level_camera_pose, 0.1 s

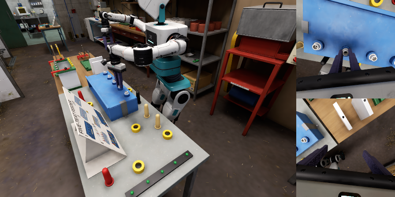R -381 367 1410, 0 100 0, 17 0 99, 128. L -225 506 901, 0 100 0, -81 0 59, 21. Base. Camera 643, -3 57 82, 100 4 0
R405592602500600500517500599128 L444627475500600500419500559021 B500500500

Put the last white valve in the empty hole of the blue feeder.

L444627475500600500419500559032
